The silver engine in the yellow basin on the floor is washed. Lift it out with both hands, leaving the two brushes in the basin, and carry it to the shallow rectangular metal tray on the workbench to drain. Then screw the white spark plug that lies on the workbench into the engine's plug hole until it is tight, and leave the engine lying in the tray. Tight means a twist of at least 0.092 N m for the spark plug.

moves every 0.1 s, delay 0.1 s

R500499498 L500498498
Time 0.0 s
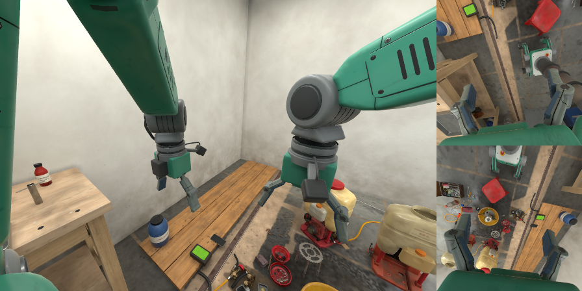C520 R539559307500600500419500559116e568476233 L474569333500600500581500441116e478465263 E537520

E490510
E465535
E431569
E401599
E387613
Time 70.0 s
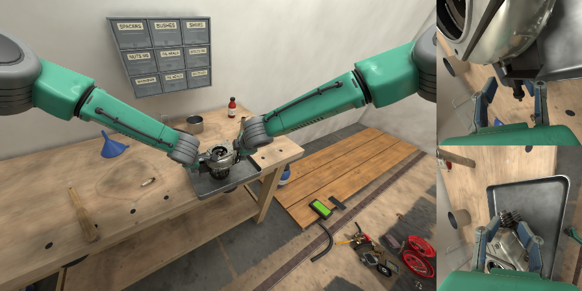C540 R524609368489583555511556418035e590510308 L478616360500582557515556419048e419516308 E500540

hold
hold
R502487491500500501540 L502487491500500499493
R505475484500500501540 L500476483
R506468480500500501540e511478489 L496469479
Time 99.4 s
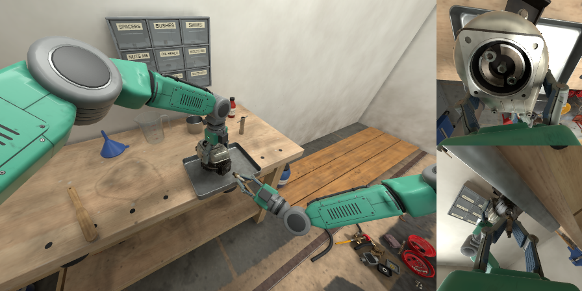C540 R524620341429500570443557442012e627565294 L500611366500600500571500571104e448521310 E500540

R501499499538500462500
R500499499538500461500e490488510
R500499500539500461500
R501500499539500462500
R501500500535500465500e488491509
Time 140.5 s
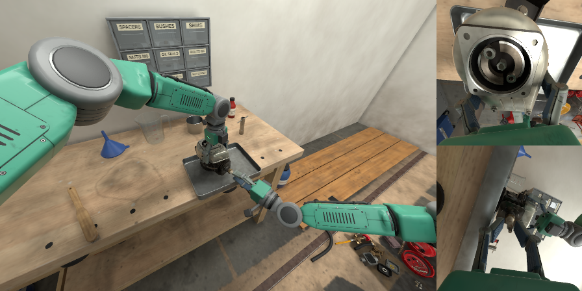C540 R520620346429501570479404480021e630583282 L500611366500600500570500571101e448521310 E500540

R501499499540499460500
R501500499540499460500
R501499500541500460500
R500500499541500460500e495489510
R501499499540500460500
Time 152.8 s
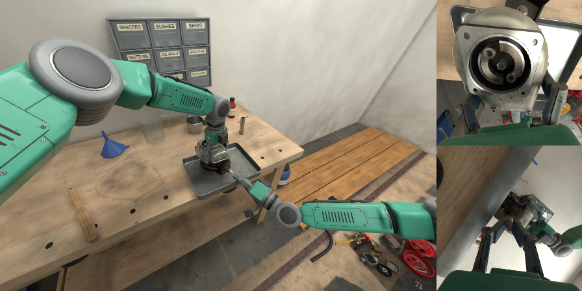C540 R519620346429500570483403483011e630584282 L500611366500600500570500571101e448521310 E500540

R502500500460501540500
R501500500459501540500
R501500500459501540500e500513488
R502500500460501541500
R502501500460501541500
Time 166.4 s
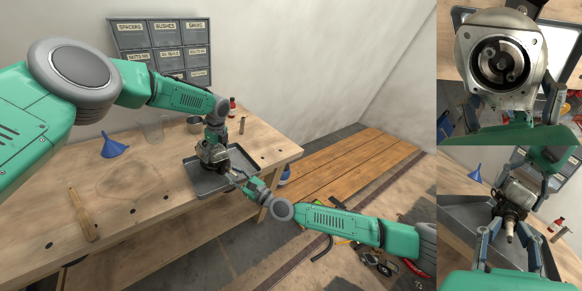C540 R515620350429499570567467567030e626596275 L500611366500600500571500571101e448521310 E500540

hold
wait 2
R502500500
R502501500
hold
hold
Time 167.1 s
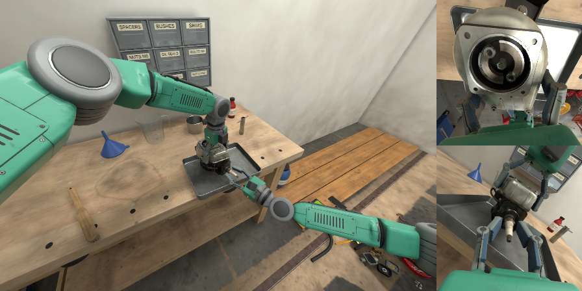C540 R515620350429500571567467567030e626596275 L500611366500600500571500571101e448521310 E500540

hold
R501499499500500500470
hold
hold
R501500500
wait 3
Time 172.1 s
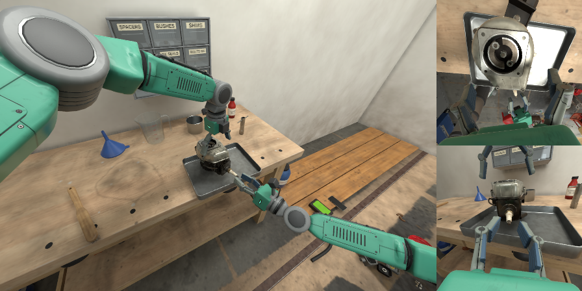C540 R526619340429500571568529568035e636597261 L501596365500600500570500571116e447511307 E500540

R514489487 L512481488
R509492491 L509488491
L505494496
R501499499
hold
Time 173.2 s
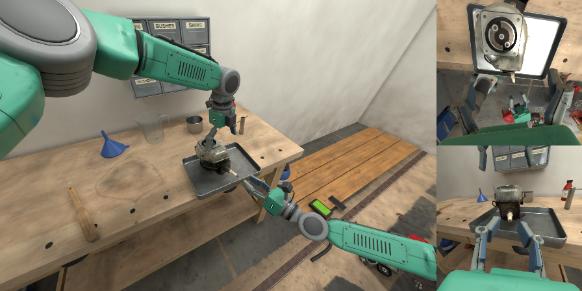C540 R530615335429500570567529568035e641593258 L505589361500600500570500571116e448507305 E500540

B486494498
B482492497
B479490496
B475488495
B471487495
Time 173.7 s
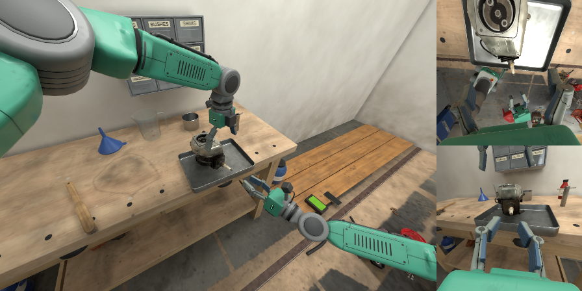C541 R530616334429500570567529568035e639593258 L505590359500600500570500571116e446506305 E500540

B467486495
B463484494
B460482493
B457480493
B453479492
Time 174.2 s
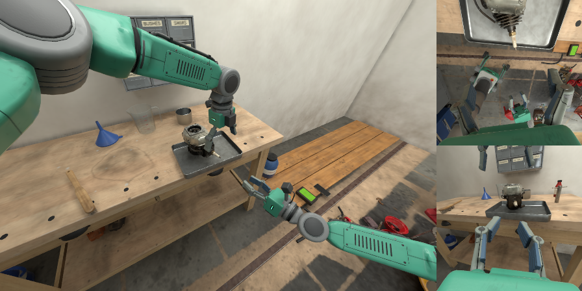C540 R530615334429500570567529568035e639593259 L505589359500600500570500571116e445506306 E500540

B449476491
B447476491
B445475491
B443475490
B440474490
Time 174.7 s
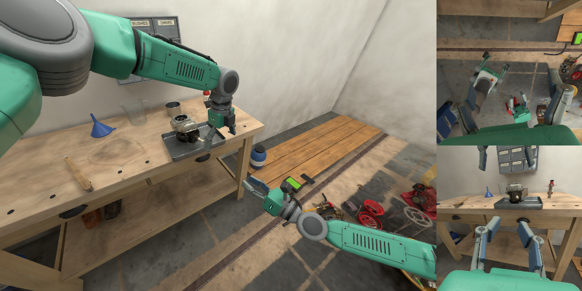C541 R529616335429500570567529568035e637593260 L504590360500600500570501571116e444506307 E500540

B438473489
B436472489
B435470489
B433470489
B432469488
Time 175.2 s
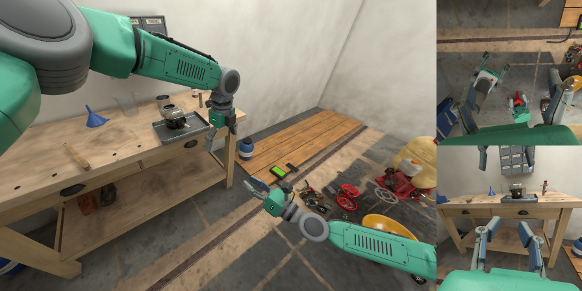C540 R530615334429500570567529568035e638593261 L505589360500600500570500571116e444506307 E500540

B431470488
B430469488
B429469488
B429469488
B429469488
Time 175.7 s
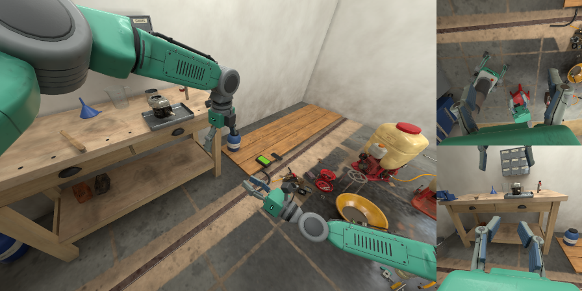C540 R529615334429500570567529568035e637593261 L504589360500600500570500571116e444506308 E500540

B429468488
B430468488
B430469488
B431469488
B433470488
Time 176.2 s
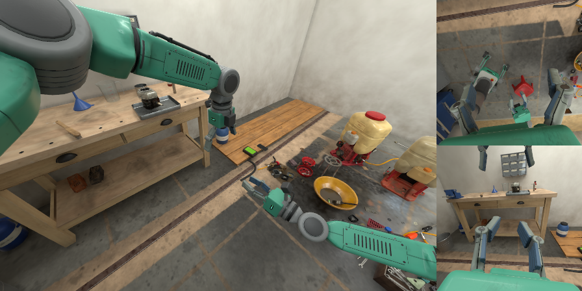C540 R529615334429500570567529568035e637593261 L504589360500600500570500571116e443506307 E500540

B433470488
B435472489
B437472489
B439473490
B441473490
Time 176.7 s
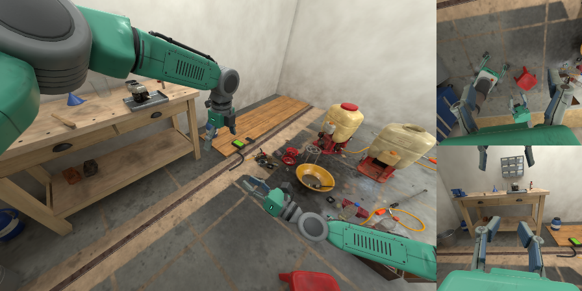C540 R529615334429500570567529568035e637593261 L504589360500600500570500571116e443506307 E500540

B443475490
B446476491
B449477491
B452478492
B455480492
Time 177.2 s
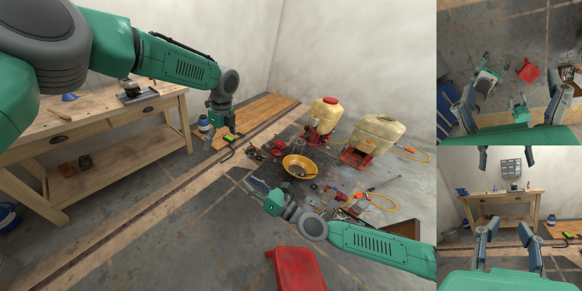C540 R529615334429500570567529568035e638593261 L504589360500600500570500571116e444506307 E500540

B458481493
B461483493
B465484494
B469486495
B473487496
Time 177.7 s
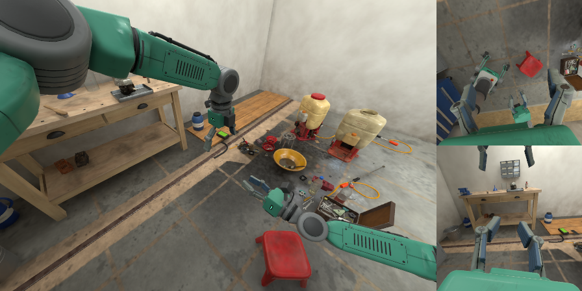C540 R529615335429500570567529568035e638593260 L504589360500600500570500571116e444506306 E500540

B476490496
B480491496
B484493497
B488494498
B492497499
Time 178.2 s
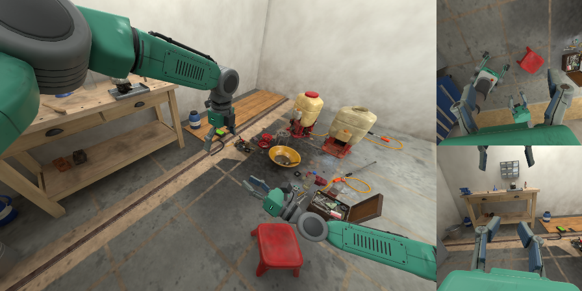C540 R529615335429500570567529568035e638593258 L504589360500600500570500571116e445506305 E500540

B496498499
B500496499
B502489500
B503480500
B504469499
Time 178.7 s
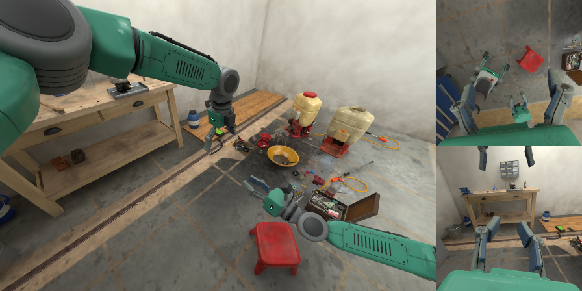C540 R530615334429500571568528568035e642593257 L505589360500600500570500571116e449506304 E500540

B506460498
B507451498
B508445498
B509440498
B509436498
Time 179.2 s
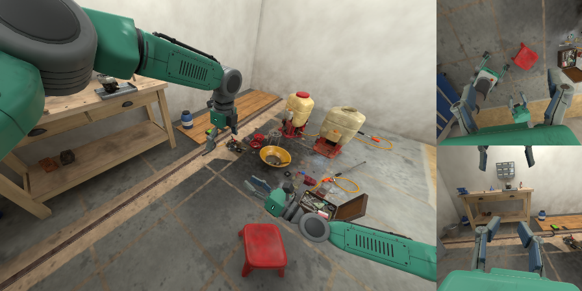C540 R531615334429500571568529568035e638593256 L506589360500600500570500571116e446506303 E500540

B510432497
B510431497
B510431497
B509433497
B509435497
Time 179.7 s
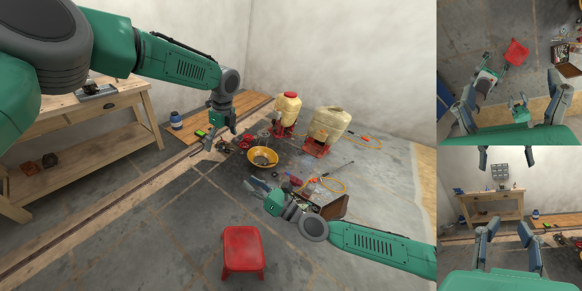C540 R530615334429500570567529568035e636593256 L505589360500600500570500571116e442506303 E500540

B509440498
B508445498
B507452498
B505461499
B504470499
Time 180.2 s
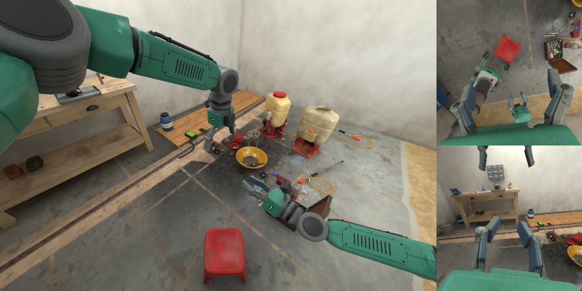C540 R528615334429499570567529568035e635593257 L503589360499600500570500571116e441505303 E500540

B503480499
B502490499
hold
hold
hold
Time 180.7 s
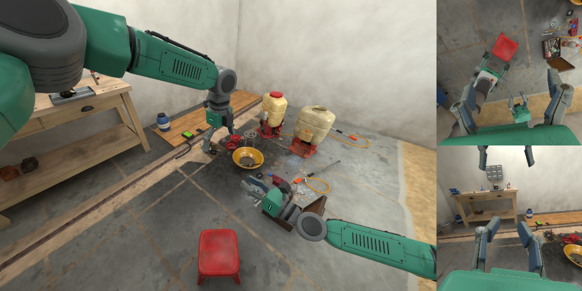C540 R527615334429500570567529568035e637593258 L502589360500600500570500571116e442505304 E500540

hold
hold
hold
hold
hold
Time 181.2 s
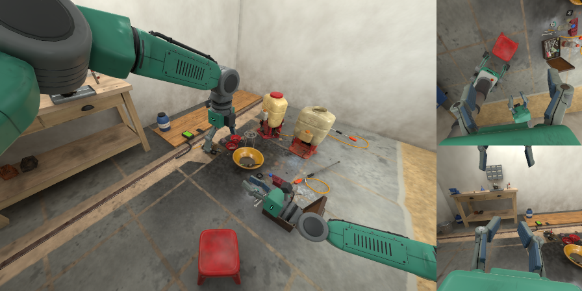C540 R529615334429500570567529568035e639593257 L504589360500600500570500571116e445506304 E500540

hold
hold
E500509
E500532
E500556
E500567
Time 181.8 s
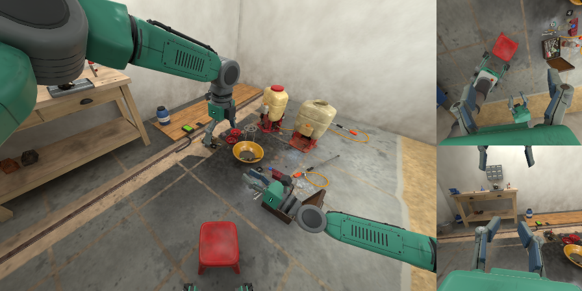C544 R529614335429500571568529568035e639592258 L504588360500600500570500571116e446504305 E500544

R499498499 E500556
hold
hold
hold
hold
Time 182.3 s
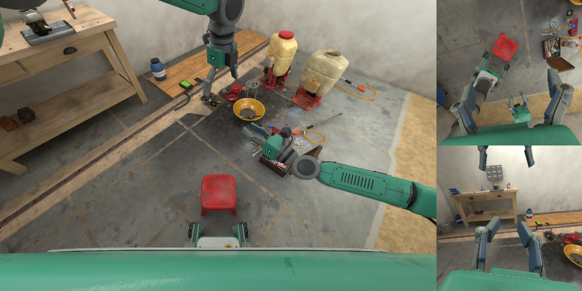C557 R530609338430500571568529568035e639587260 L505583363500600500571500571116e446500308 E500557

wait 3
R498499499
R496500498501499498500
R491503496503497495500
R486506495506495492500
R482510493508493489500
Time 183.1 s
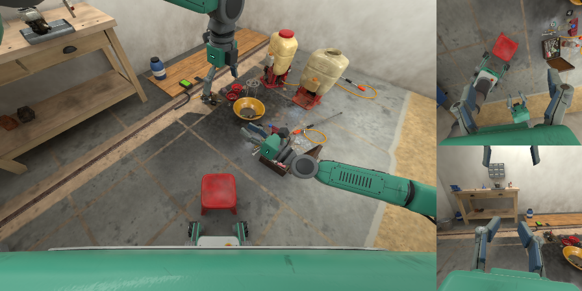C557 R527611337427501568567521571035e638587262 L505583364500600500571500571116e446499308 E500557

R478514490510491485500
R474517487512489482500
R471520485515487480500
R469522483518484478500
R468526481521481476500
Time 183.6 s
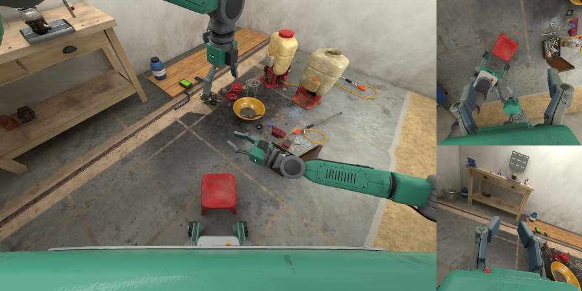C557 R515620332417510555554487583035e634588268 L505583364500600500571500571116e446499308 E500557

R469529478524479475500e482498523
R472532476526476474500e481497523
R476534474528473474500e480494526
R481536475531470474500e479490528
R487539476533468474500e477488528
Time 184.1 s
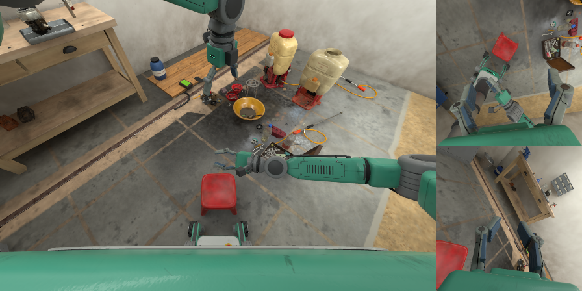C557 R501638320409531526499434575035e624586281 L505583363500600500571500571116e446499308 E500557

R494540478533466475500e476486528
R502540481533463475500e476484528
R510539486533461476500e476482527
R519538493532460477500e476480525
R526535499530459478500e476478524
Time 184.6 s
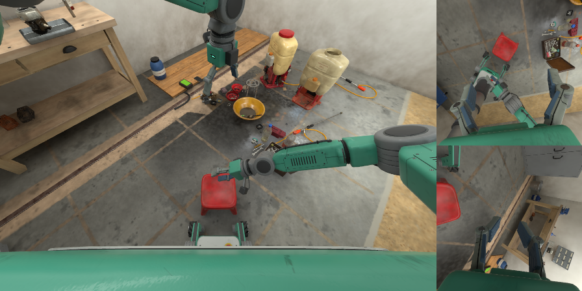C557 R502660311422563498437422502035e612578295 L505583363500600500571500571116e446499308 E500557

R532531506528459478500e476477522
R537526512526459479500e477477520
R540520518523460480500e477477518
R542514522519463480500e480478515
R541508525516466481500e481479513
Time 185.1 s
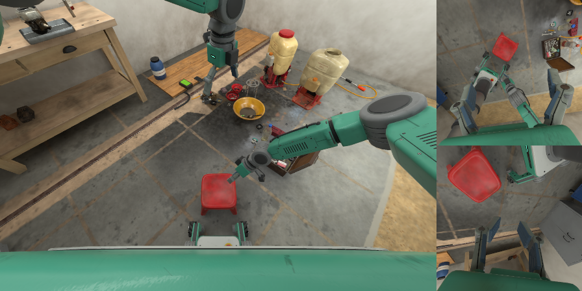C557 R521675317458590489445465425035e601566306 L505583363500600500571500571116e447499308 E500557

R539504527514469482500e482480511
R536500527511472484500e483482509
R532496525509476486500
R527494522507480487500
R521494517505484489500
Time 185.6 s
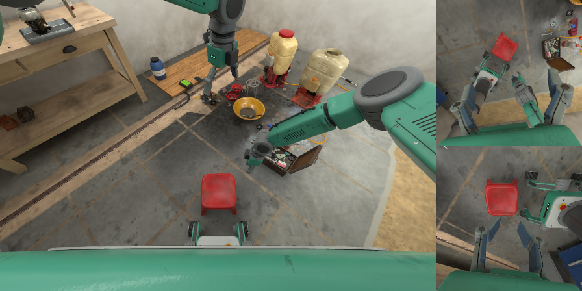C557 R541677332490599496486495401035e593555312 L505583363500600500571500571116e447499308 E500557

R515494513503489492500
R509496507502494495500
R504497503501497498500
hold
hold
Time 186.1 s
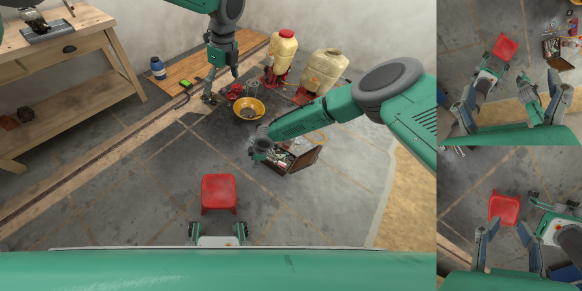C557 R548676337500600499500499400035e590551313 L505583363500600500571500571116e447499308 E500557

hold
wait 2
R498497498
R497497497
R498497498
hold
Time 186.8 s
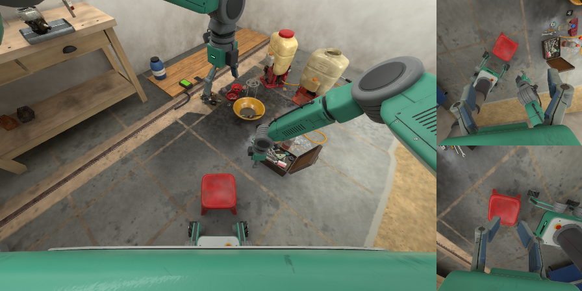C557 R547675337500600500500500400035e590551313 L505583363500600500571500571116e447499308 E500557

hold
hold
L495505496500505500460
L491513494500511500460
L488519493500515500460
L487521492500516500460
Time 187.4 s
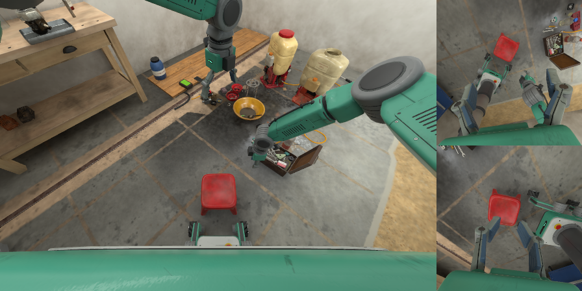C557 R547675337500600500500500400035e590551313 L503587362500600500578500563105e445500309 E500557

L486522492500517500476
L486522492500517500500
L486522492500518499500e487515507
L487522491500518499500e487516507
L486522491500517500500e489515506
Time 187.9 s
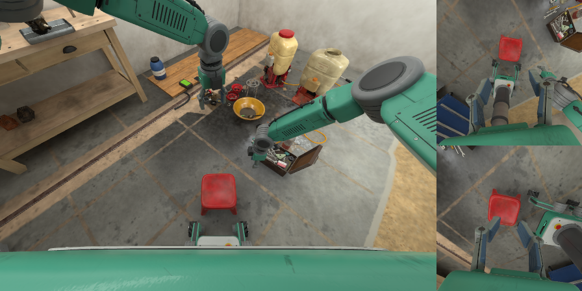C557 R547675337500600499500499400035e590551313 L497600358500600500594500535070e439504311 E500557

L487522491500517500500e491514505
L487522492500517500500e491515505
L487522492500517500500e491516505
L486522492500517500500e491515504
L486522492500518500500e491516504
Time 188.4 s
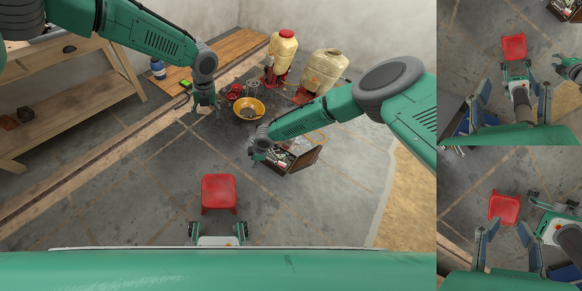C557 R547675337500600499500499400035e590551313 L490612355500600500600500504070e433510313 E500557

L487522491500518500500e491517504
L487522492501517500500
L486523492501517500500
L487522492500517500500
L487522492500517500500
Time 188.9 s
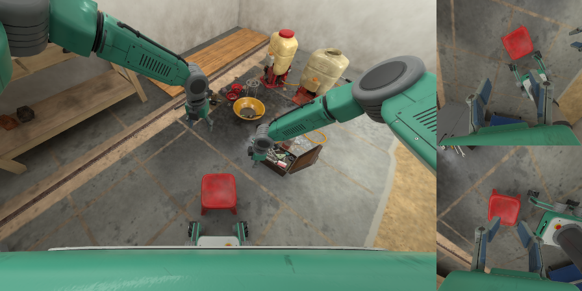C557 R547675337500600499500499400035e590551313 L484625351500600500596500472070e428516315 E500557

L487522492500517500500
L487522491500518500500e490519502
L487522491500518500500
L486522492500517499500
L487522493500517499500
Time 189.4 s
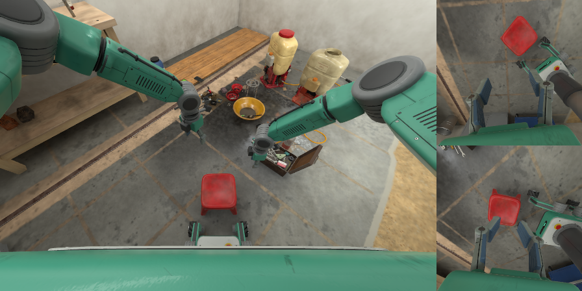C557 R547675337500600499500499400035e590551313 L477638347500600500582500442070e424524316 E500557

L487522492500517500500
L487522492501517500500
L487522491500517500500
Re500503499 L487522492500518500500e492520500
L487522492500518500500e492521499
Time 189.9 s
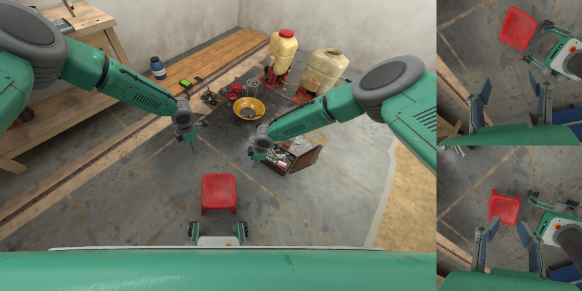C557 R547675337500600499500499400035e590551313 L470650343500600499560499420070e421531316 E500557

L487522492501517500500e494520499
L487522492501517500500
L488522492500517500500
L487522492500517500500
L487522491500517500500
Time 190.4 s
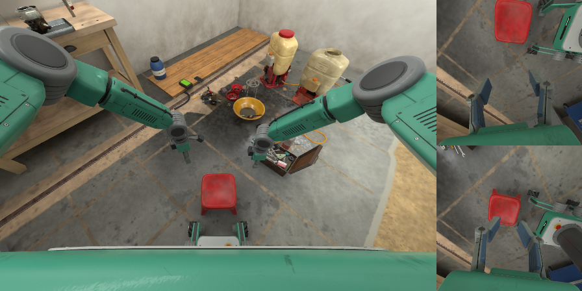C557 R547675337500600500500500400035e590551313 L464663340500600500531500405070e418540315 E500557

L488521492500517500500
L489520493501516500500
L490516493501513500500
L493511495500510500500e496513497
L496506497500505500500e495510497
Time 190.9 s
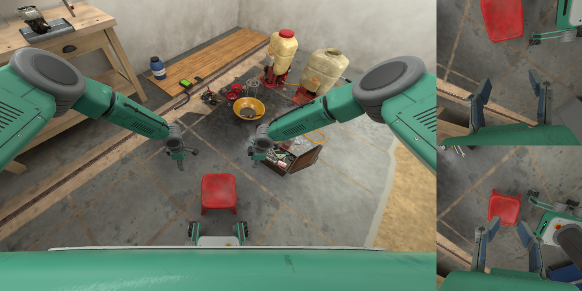C557 R547675337500600499500499400035e591551313 L458674336500600500503500400070e417548314 E500557

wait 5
L500498499
hold
hold
R500499499
R500502499e497503501 L500501499e500506499
R500505498e497507501 L500505499e500509500
